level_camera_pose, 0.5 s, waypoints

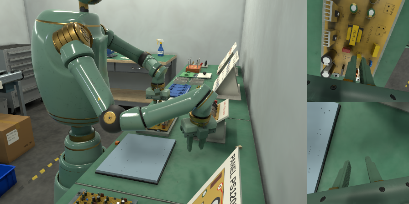R 149 440 795, -2 96 27, 97 -5 24, 34. L 21 454 1173, 0 100 1, -96 0 28, 9. Base. Camera 1306, 0 32 95, 100 0 0
R537610449498596527597495524034 L505614543500600501404500528009 B500500500

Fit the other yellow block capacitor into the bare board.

R553615423500600501594500534034 L505614543500600501404499528006
